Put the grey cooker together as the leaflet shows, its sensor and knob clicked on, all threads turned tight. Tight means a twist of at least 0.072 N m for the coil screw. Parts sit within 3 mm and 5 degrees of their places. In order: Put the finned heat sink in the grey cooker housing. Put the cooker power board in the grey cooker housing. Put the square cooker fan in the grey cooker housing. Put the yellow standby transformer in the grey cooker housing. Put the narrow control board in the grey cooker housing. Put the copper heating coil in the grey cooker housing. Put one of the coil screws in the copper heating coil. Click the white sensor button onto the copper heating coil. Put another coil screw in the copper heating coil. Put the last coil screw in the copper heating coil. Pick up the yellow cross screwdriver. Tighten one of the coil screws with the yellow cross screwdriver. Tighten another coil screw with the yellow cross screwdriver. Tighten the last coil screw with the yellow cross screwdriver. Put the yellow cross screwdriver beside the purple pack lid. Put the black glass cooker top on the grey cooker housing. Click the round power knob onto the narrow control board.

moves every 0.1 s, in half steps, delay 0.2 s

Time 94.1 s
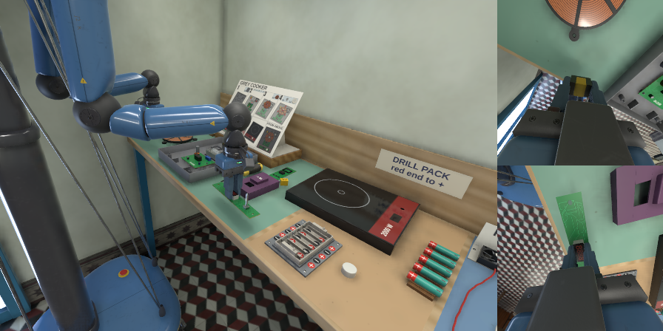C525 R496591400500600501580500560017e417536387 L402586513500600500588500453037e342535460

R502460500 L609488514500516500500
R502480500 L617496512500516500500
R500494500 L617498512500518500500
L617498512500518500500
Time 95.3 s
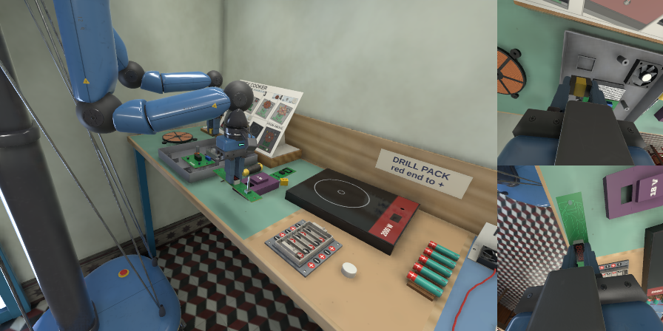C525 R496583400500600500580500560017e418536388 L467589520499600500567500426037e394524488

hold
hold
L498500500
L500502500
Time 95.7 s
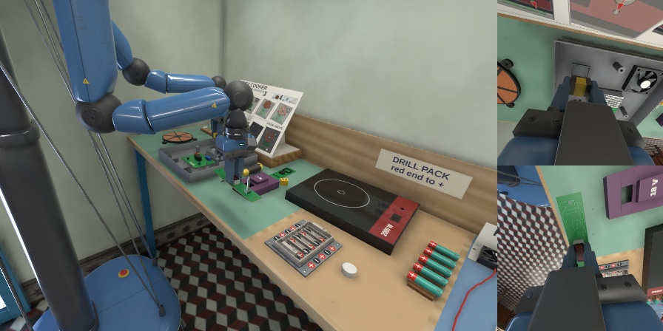C525 R496582400500600500580500560017e418536388 L469592521500600500566500424037e396523489

L500510500500500502500
L502518500500500504500
L502526500
L500532500
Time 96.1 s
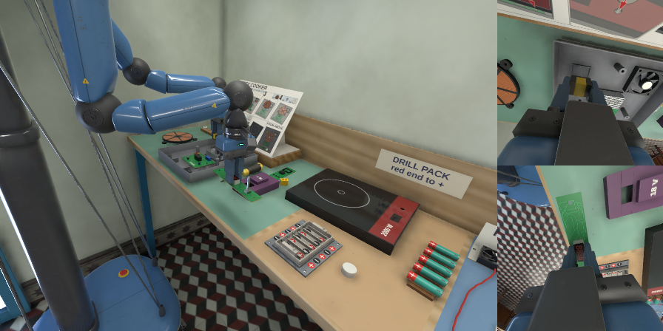C525 R496582400500600500580500560017e418536388 L469595521498600500566501424037e398522489

L498532500
L500526502500500500500
L500522502
L498518500
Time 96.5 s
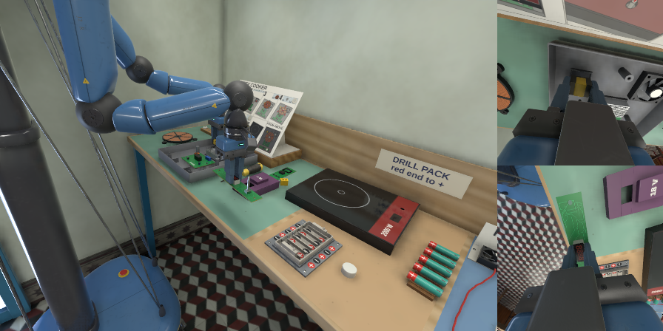C525 R496582400500600500580500560017e418536388 L469602521498600500566501425037e400520490

L498514498
L500510500
hold
hold
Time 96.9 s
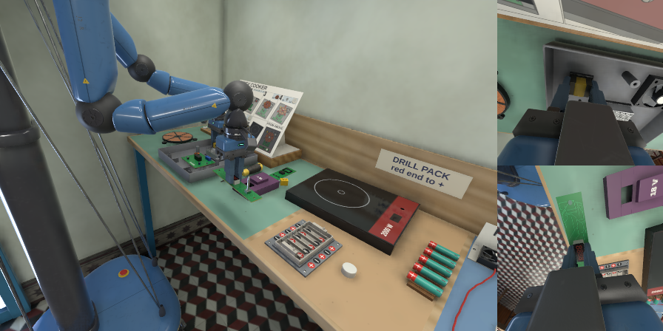C525 R496582400500600500580500560017e418536388 L469605521498600500566501425037e401519491

hold
R483500521 L500500500500500500510
R461500545 L500500500500500500508
R443498564500498500500
R432498578500496500500 L498496500
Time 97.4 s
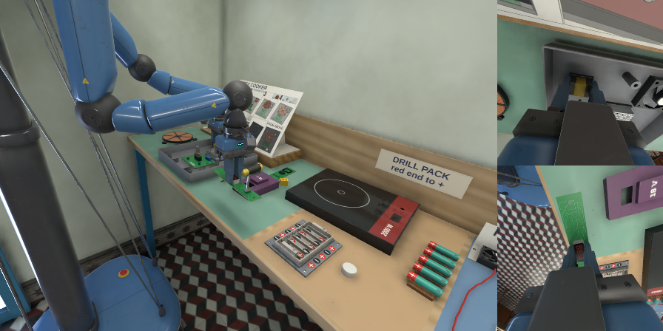C525 R492583405500600500580500560017e415536386 L469605521498600500566501425037e402519491

R428500585 L500474500
R426500587502498500500 L502450500
R424500587502498500500 L498426500500500498500
R426500585502498500500 L490416499
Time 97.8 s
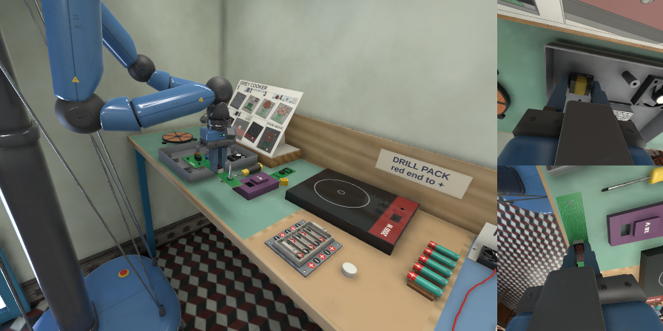C525 R479583420500600499579500562017e410535380 L470601521498600500566501425045e400521490

R426500585502498502500 L470426498
R426500587502498502500 L450446497500500500500
R426500589502496500500 L426472497
R426500589 L412490498
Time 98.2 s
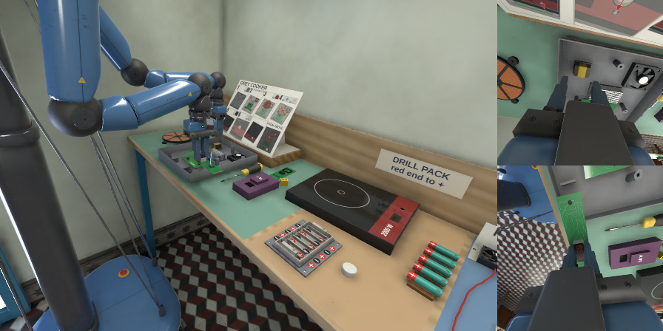C525 R463583439500600500578500563017e415535376 L465585521500600500566500424045e391526487

R428502587500498502500 L412498496
R432508582500498502500 L422500497
R445526564 L436502498
R459542547502498502500 L452502497
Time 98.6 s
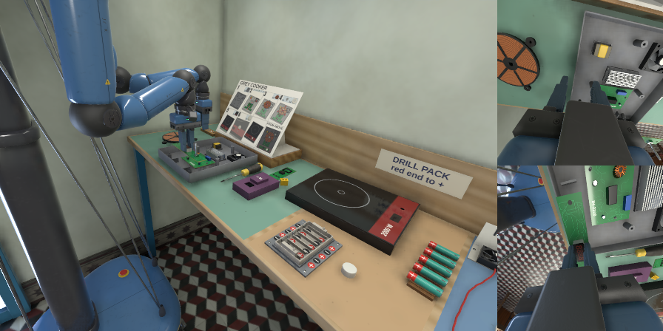C525 R447583457501600499576500565017e422536384 L447582520500600500566500424045e376533482

R472544534 L476500496
R482538525 L494500500
R491522513 L500500500
L500500500
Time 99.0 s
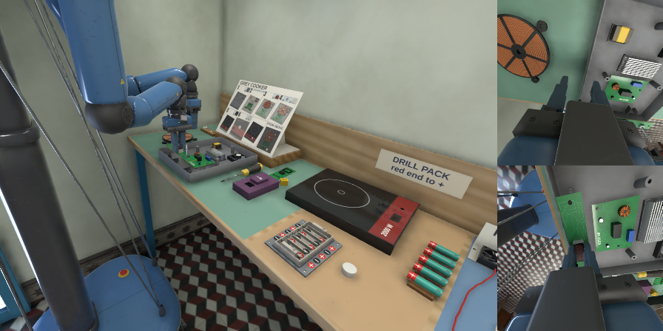C525 R438592467500600500576500566017e424537389 L439582519500600500565500424045e371534480

hold
hold
R498504502
R496512504
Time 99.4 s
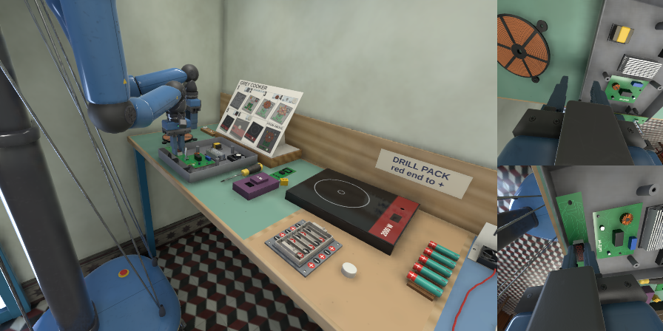C525 R437594468500600500576500566017e424537389 L439583519499600500566500424045e371534480

R498518504
R500522500500498500500
R500522500
R498520500
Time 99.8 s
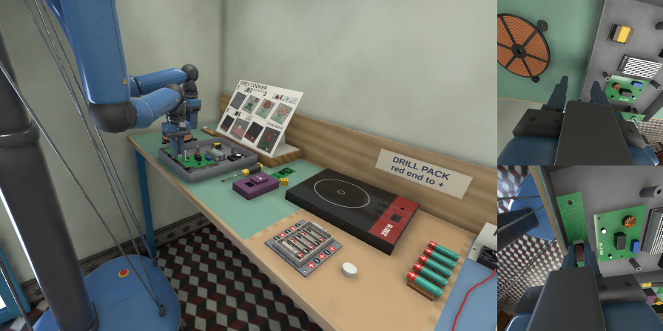C525 R437598469500600500575500566017e424536390 L439583519499600500566500424045e371534480

R498512500
R500508500502500500500
hold
R500502500
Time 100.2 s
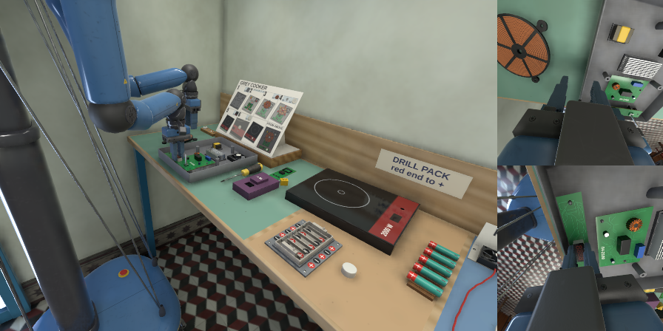C525 R437601469500600500575500566017e424536390 L439583519499600500566500424045e371534480

hold
hold
R500500500500500500510 L479500487500494500493
R500500500500500500508 L456500471500490500500
L435500455500486498500
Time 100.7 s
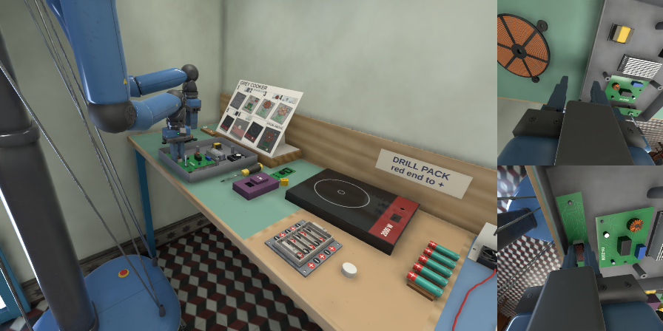C525 R437601469500600501575500566017e424536390 L439583519499600500566500425045e369535479

R500496500 L420498446500484498500
R500474500500494500500 L412500442500482500500
R500448500498488500514 L412500442500482502500
R502430502498482498500 L414500444500482500500
